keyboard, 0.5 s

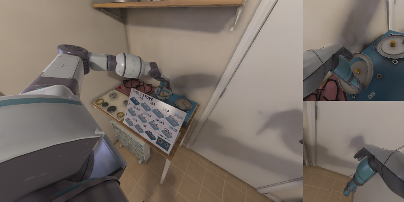R 651 444 162, 0 100 0, 71 0 71, 119, tips 21 -14 152, 30 130 154, 6 130 155. L 107 538 746, 0 100 0, -71 0 -71, 114, tips 23 3 155, 30 -130 153, 6 -131 154. Base. Head 45 42. Camera 688, 0 67 74, 100 0 0

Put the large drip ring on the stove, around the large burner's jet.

L> d2 f5 z5 thumb 0 -1 1 middle 0 0 1
